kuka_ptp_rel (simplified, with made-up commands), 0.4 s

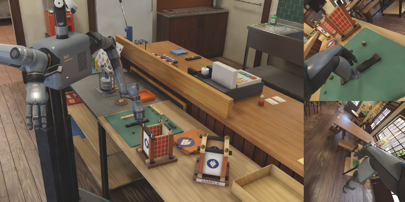R joints 74 133 -68 114 -94 71 -124, 417 -503 554, 0 0 -100, 64 -77 0, 96, tips 17 -13 122, 29 106 123, 6 107 125, -18 107 121. L joints -34 72 -35 95 4 12 35, 251 418 45, 0 -1 -100, -84 54 -1, 31, tips 17 -23 124, 26 -71 125, 6 -71 125, -13 -40 66. Torso joints 890. Base. Camera 1273 -1203 1149, -44 78 -45, 87 50 2

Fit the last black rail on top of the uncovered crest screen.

R: PTP_REL {A1 -0.02, A2 -0.01, A3 -0.05, A4 -0.08, A5 0.01, A6 -0.06, A7 -0.06}
L: PTP_REL {A1 2.16, A2 -0.79, A3 -2.27, A4 -1.81, A5 -0.40, A6 -0.09, A7 -0.14}
L: GRIP(31.5)
